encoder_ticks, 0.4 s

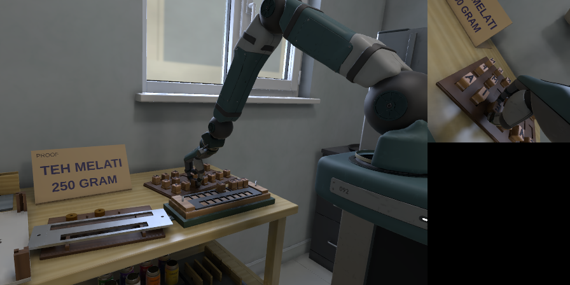R joints 86 49 104 -11 -12, 107 -586 34, -12 -3 -99, 23 -97 0, 9, tips 15 29 124, 16 64 125, 6 43 74. Torso joints 626. Base. Camera 596 213 365, -56 -80 -20, -82 56 5
3028,2609,3230,1927,1911,9,15,29,124,16,64,125,6,43,74,626,0,0,2048

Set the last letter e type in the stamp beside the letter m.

3028,2599,3233,1934,1911,0,16,39,121,17,54,122,6,43,69,626,0,0,2048
